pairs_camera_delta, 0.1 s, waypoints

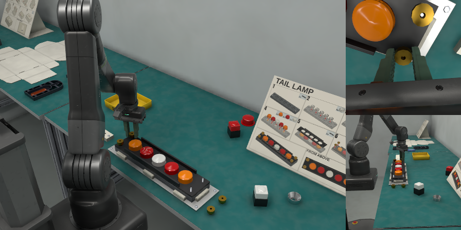R -160 74 1417, 2 83 56, -96 -14 25, 24. Base. Camera 902, -2 -83 -55

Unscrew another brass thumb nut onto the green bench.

position x=+0 y=+1 z=+1 rotation rx=+0.0 ry=+0.4 rz=+0.3 grip=+8 | base forward=+0 left=+0 turn_left=+0.0
